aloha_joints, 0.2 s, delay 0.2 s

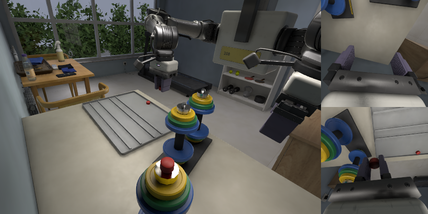R joints 98 15 -102 79 100 -82 -122, 585 -34 250, -1 0 -100, 6 -100 0, 24. L joints 101 50 -98 78 105 -86 -54, 607 348 308, 2 -17 -99, -99 -14 0, 94. Torso joints 381. Base. Camera 977 397 479, -59 -65 -48, -76 65 6
[1.766, 0.871, -1.718, 1.362, 1.835, -1.503, -0.947, 1.00, 1.713, 0.269, -1.783, 1.374, 1.748, -1.432, -2.123, 0.25, 0.381, 0.000, 0.000, 0.000]

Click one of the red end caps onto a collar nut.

[1.765, 0.872, -1.718, 1.362, 1.835, -1.501, -0.947, 1.00, 1.711, -0.047, -1.723, 0.957, 1.781, -1.527, -2.532, 0.00, 0.381, 0.000, 0.000, 0.000]
